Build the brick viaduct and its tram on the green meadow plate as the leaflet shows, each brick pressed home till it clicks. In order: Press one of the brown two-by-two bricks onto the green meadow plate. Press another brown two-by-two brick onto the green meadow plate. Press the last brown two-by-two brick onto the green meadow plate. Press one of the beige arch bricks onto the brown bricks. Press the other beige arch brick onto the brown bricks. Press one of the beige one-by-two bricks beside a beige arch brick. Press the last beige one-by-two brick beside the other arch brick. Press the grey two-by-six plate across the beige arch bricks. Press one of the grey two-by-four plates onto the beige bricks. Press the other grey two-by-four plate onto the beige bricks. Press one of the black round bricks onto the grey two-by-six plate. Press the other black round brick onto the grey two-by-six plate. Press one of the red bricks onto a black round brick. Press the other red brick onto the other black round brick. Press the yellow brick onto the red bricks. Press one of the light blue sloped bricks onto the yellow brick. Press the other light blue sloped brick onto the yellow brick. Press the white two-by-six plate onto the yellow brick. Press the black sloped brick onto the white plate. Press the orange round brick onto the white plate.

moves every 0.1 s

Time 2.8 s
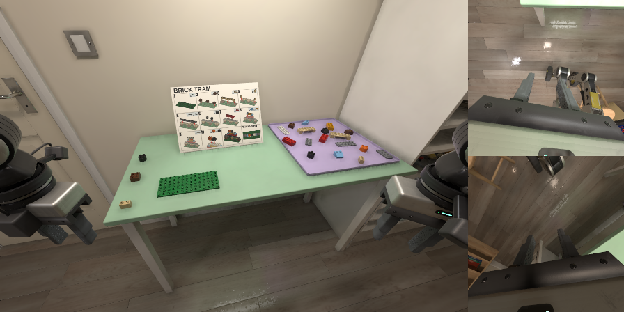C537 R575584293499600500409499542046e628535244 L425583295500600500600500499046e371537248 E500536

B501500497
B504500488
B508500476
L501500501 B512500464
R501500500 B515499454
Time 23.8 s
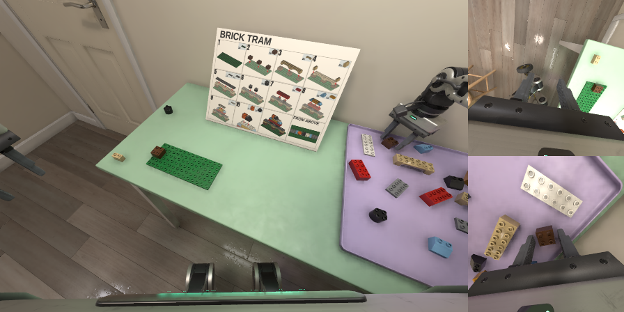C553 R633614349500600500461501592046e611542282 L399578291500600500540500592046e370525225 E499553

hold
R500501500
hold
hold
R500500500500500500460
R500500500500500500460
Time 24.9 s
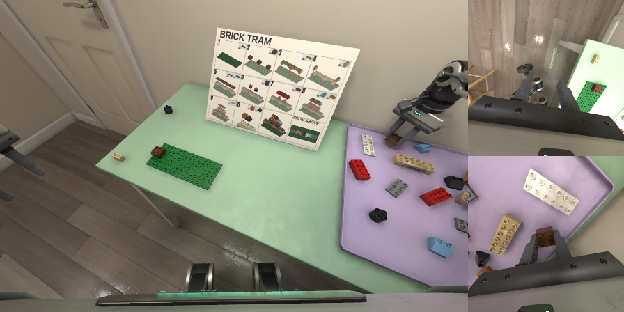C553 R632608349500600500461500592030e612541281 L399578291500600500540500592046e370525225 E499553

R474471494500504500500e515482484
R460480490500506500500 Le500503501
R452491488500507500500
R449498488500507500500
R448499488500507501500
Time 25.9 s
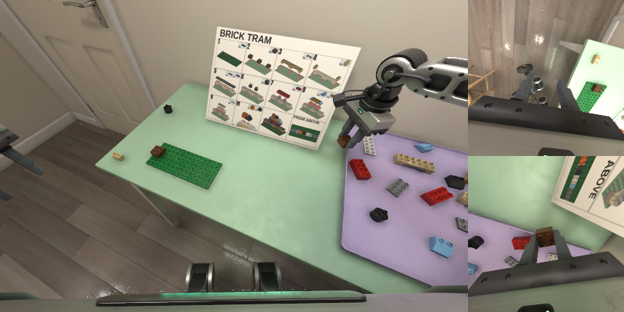C553 R580600337501600500486500599030e618534275 L399577291500600500540500592046e370525225 E499553

R447499490500507501500
R447501491500507501500
R447501492500507500500
R447501492500507500500
R447501493500508500500
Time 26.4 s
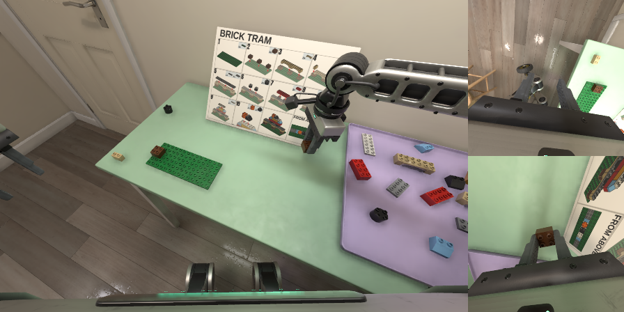C553 R551600332500600500499500600030e609536286 L399577291500600500540500592046e370525225 E499553

R447501494500508500500
R447501495500507501500
R447502496500507501500e465502524
R447502496500507500500
R447502497500507500500
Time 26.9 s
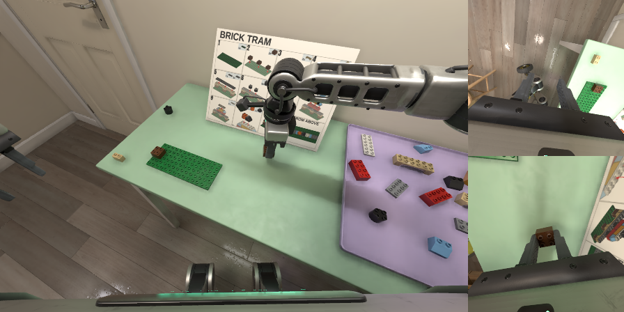C553 R522602330500600500513500599030e590538300 L399578291500600500540500592046e370525225 E499553

R447503498500507501500
R447502499500507501500
R446502499501507500500
R446502500501507500500
R447503500501507501500
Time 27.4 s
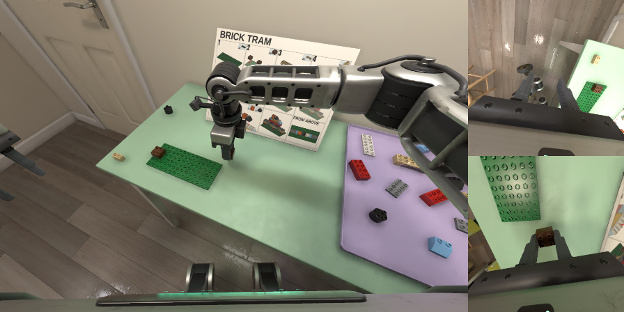C553 R493603329500600500526500597030e564541308 L399578291500600500540500592046e370525225 E499553

R447503500500507501500
R446503500500507500500
R448503500501507500500
R452505501501506501500
R462508501501505501500
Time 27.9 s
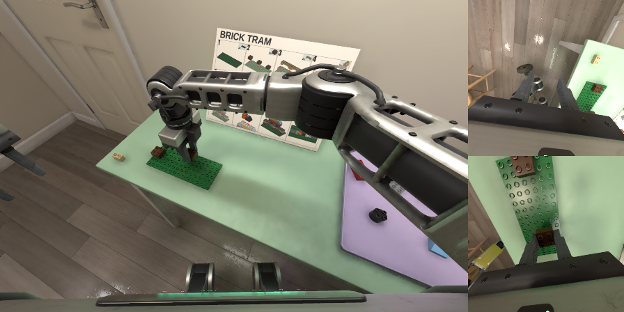C553 R465606329500600499538501592030e535543305 L399578291500600500540500592046e370525225 E499553

R475512501501504500500
R488512501
R496508501
R499504500500500501500
R500502500
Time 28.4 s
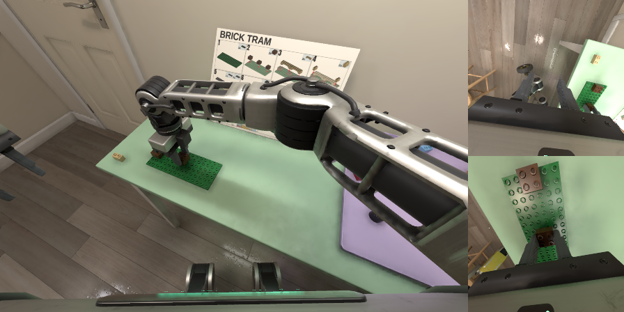C553 R460610329500600500541500591030e526545302 L399578291500600500540500592046e370525225 E499553

hold
hold
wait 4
R500504499
R499508498
R499507498
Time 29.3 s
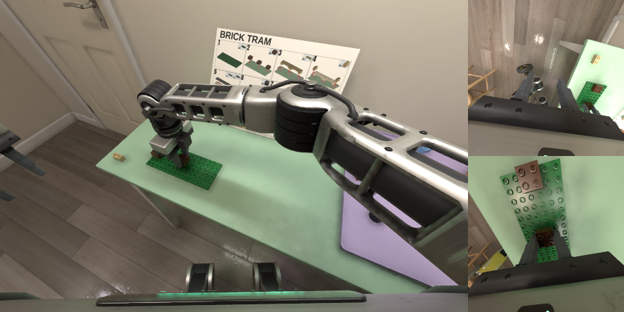C553 R460612329500600500541500591030e526546302 L399578291500600500540500592046e370525225 E499553

R500504500
R500503500
R500504500
R500505500
R500506500
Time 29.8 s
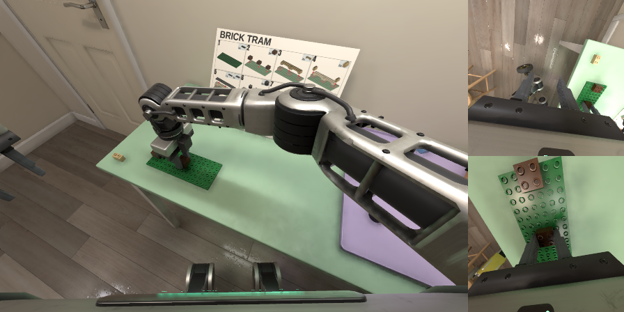C553 R460614329500600500541500591030e526547302 L399578291500600500540500592046e370525225 E499553

R500509500
R500510500
R500509500
R500508500
R500504500
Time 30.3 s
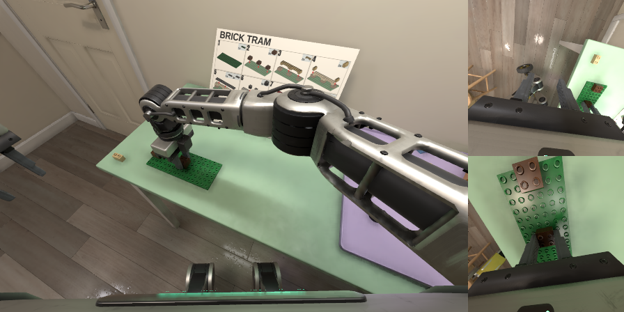C553 R460614329500600500541500591030e525547301 L399578291500600500540500592046e370525225 E499553

R500501500
R500500500500500500500
hold
hold
R500500500500500500516
hold
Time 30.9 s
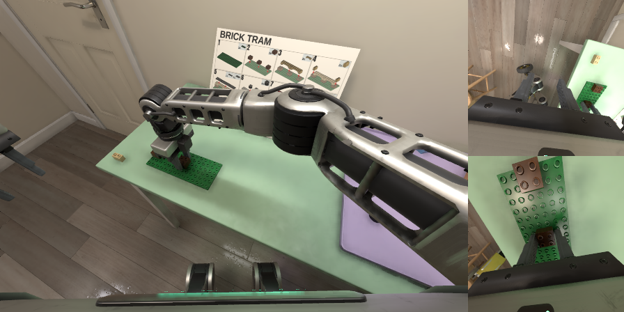C553 R460614329500600500541500591047e526547301 L399578291500600500540500592046e370525225 E499553

hold
hold
R500497500
R502484500
R507472499
R525474496
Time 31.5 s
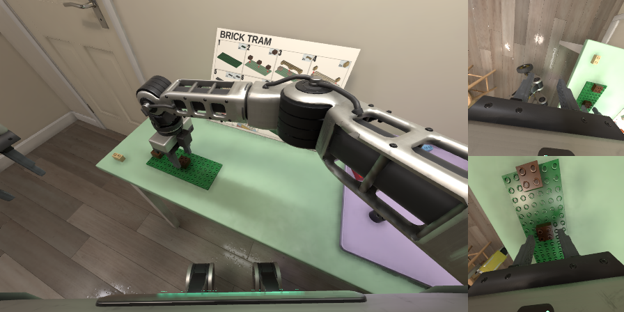C553 R462608329500600500541500591046e528544303 L399578291500600500540500592046e370525225 E499553

R544484493
R554493491
R555497490
R555499490
R555500491
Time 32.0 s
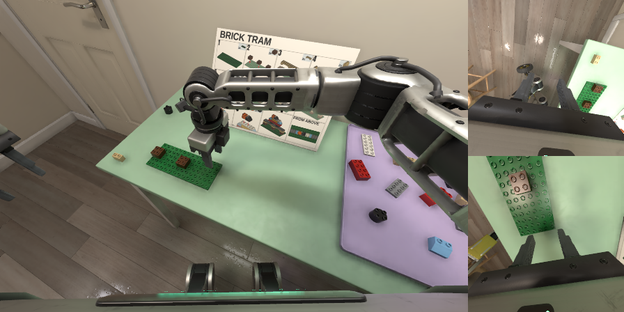C553 R488603324500600500541500591046e559541308 L399578291500600500540500592046e370525225 E499553

R556500490
R556500490
R556500490
R555500490
R555500490
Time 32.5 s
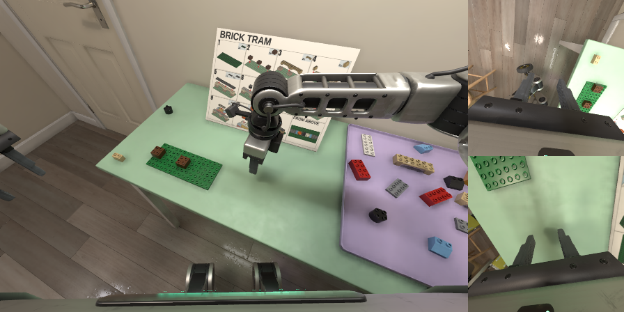C553 R518602319499600500541500591046e588540301 L399578291500600500540500592046e370525225 E499553

R556500490
R556500490
R555500490
R555501491
R555501491
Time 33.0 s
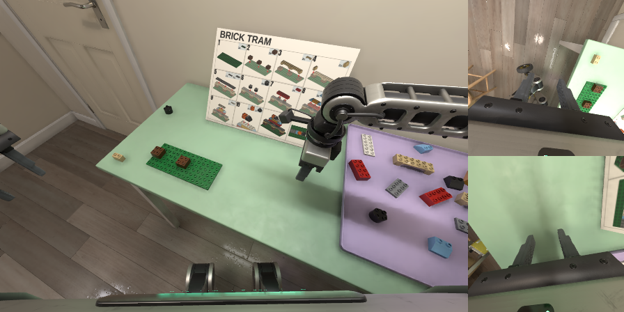C553 R548602313500600500541500591046e613538281 L399578291500600500540500592046e370525225 E499553

R555500490
R555500490
R554501490
R554501491
R555501491
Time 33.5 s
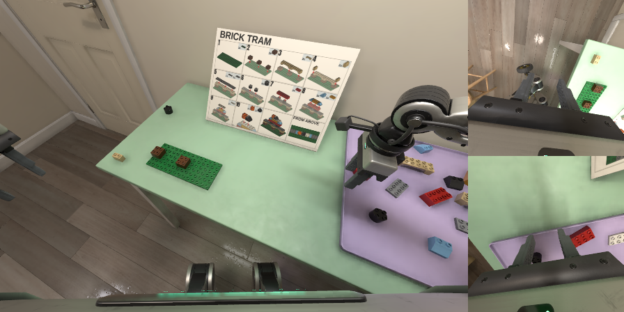C553 R578603308500600500541500591046e626534256 L399578291500600500540500592046e370525225 E499553

R555501490
R555501490
R555501491
R554501491
R554502490e500497476
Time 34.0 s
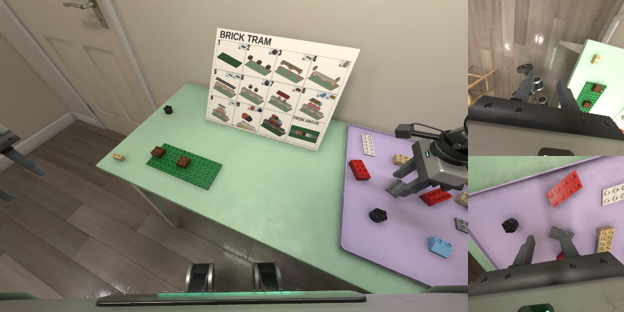C553 R608603303500600500541500591046e629530236 L399578291500600500540500592046e370525225 E499553

R555502490e501499479
R555502490e500499484
R554502490e500499489
R554502491e501499494
R555502491e501500499
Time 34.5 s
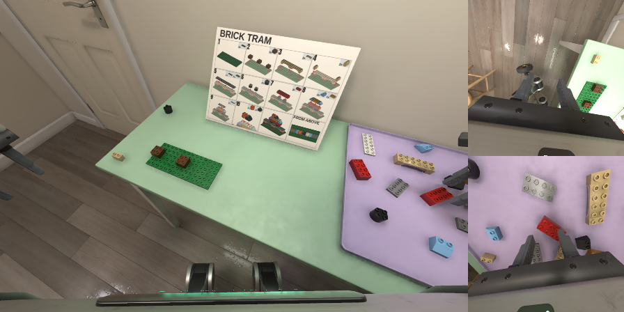C553 R638604297500600500541500591046e629529228 L399577291500600500540500592046e370525225 E499553

R555502491500501500500e501501503
R554502491e501502509
R554502490e501503513
R553502490
R550502491
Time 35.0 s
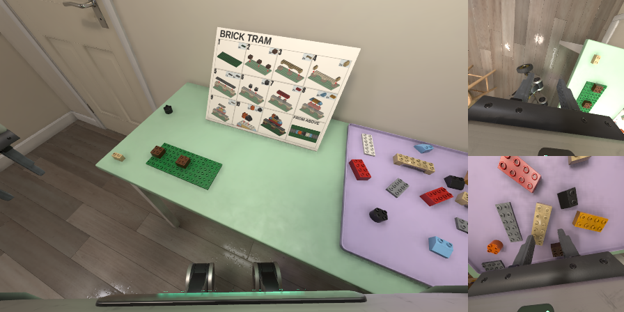C553 R668605292499600500542500591046e629531234 L399577291500600500540500592046e370525225 E499553

R541501494
R530501496
R516501498
hold
hold
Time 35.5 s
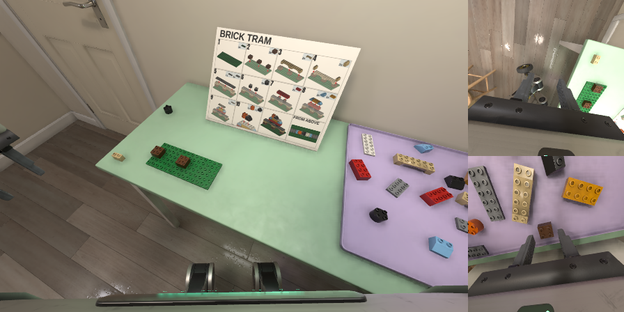C553 R681605289499600500541500591046e629533243 L399577291500600500540500592046e370525225 E499553

hold
hold
R501508499
R502516498
R502519499
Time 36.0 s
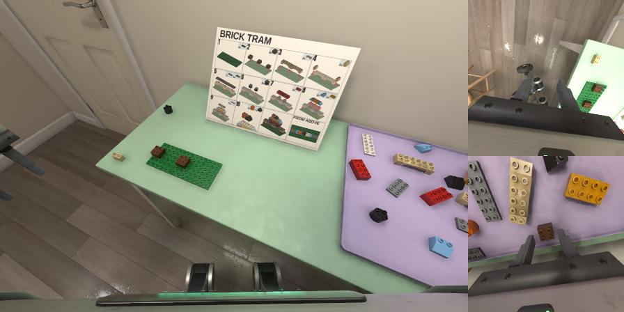C553 R682610289500600500542500591046e629533244 L399577291500600500540500592046e370525225 E499553

R501517500
R500512500
R500507500
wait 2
R500500500
hold
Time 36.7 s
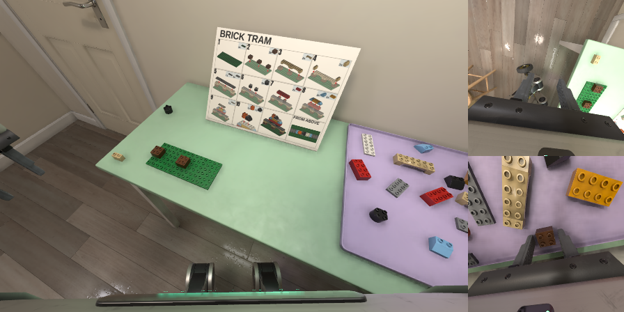C553 R682614289500600500542500591046e628535247 L399577291500600500540500592046e370525225 E499553

R500500500500500500460
R500500500500500500460
R500500500500500500470
hold
R500497500
R500484500
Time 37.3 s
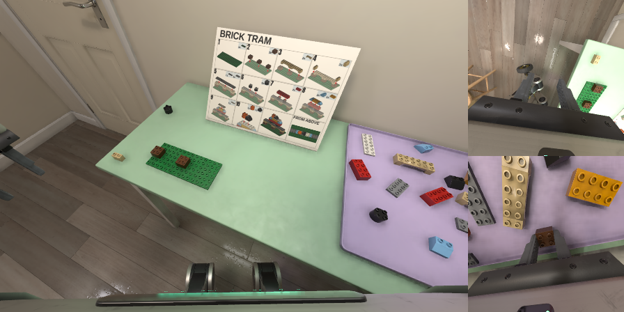C553 R682614289500600500542500591030e628535247 L399577291500600500540500592046e370525225 E499553

R497471500
R481470502
R464476505
R453486507
R448494508
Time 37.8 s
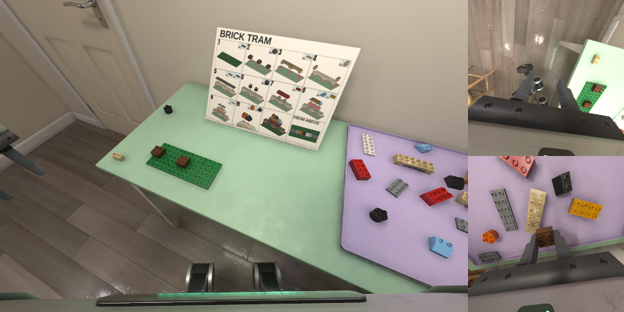C553 R669601291501600500542499591030e629530232 L399577291500600500540500592046e370525225 E499553

R446499509e499500482 Le499500500
R445500508
R445500508
R445501507
R445500508
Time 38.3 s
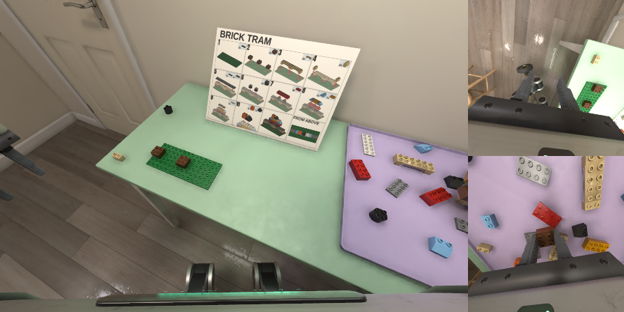C553 R639601295500600500542499591030e629530226 L399578291500600500540500592046e370526225 E499553

R445500508
R446500508
R446500509
R446500508
R446500508
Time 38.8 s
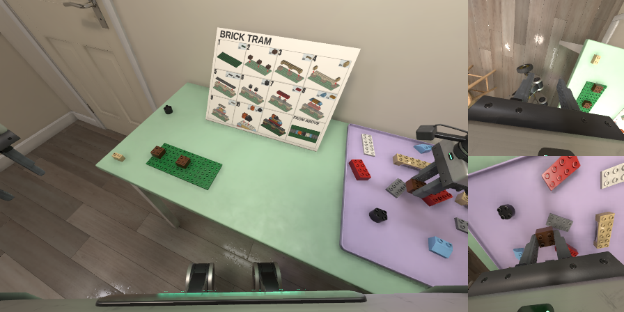C553 R609601300500600500542500591030e629530232 L399578291500600500540500592046e370526225 E499553

R446501508
R446501508
R446501508500499500500
R446501508e492504544
R446501508e488504546
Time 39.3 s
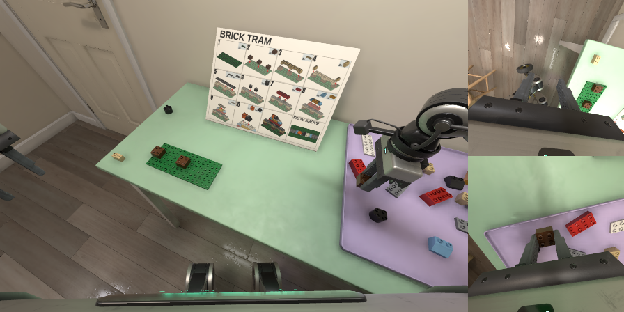C553 R580601304500600500541500591030e627533252 L399578291500600500540500592046e370526225 E499553

R446500509e484504548
R446501508e479506549
R446502508e474505549
R446502508
R446502508
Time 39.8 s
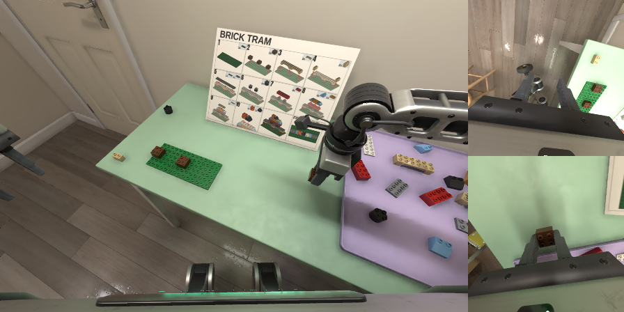C553 R550602309500600500541500591030e615536279 L399578291500600500540500592046e370526225 E499553

R446502508
R446502508
R446502508
R446503508
R446503508e451503526
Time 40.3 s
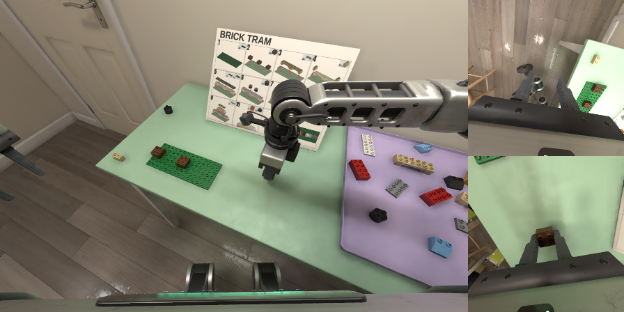C553 R521603313500600499541500591030e591541299 L399578291500600500540500592046e370526225 E499553

R446502508
R447502508
R447503508
R449504508
R454505507
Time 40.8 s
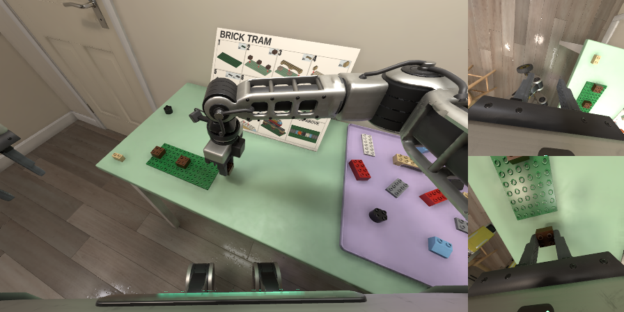C553 R492605318501600499541500591030e563542308 L399578291500600500540500592046e370526225 E499553

R468509505
R481513503
R492511502
R498507501
hold
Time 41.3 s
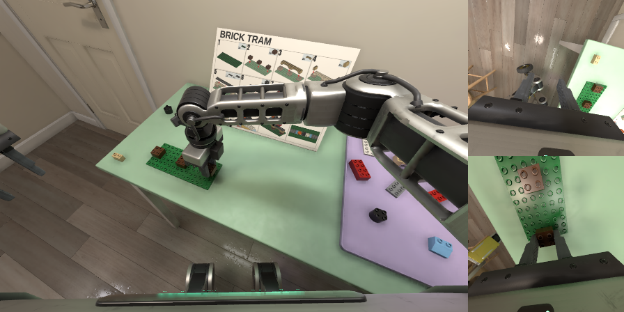C553 R482610319500600500541500591030e552545308 L399578291500600500540500592046e370526225 E499553

hold
hold
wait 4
R501504500
R501508499
R501507499
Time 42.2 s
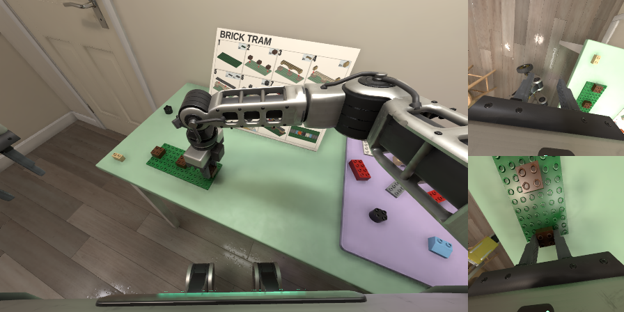C553 R482612319500600500541500591030e553546307 L399578291500600500540500592046e370526225 E499553

R500504500
R500503500
R500504500
R500505500
R500506500
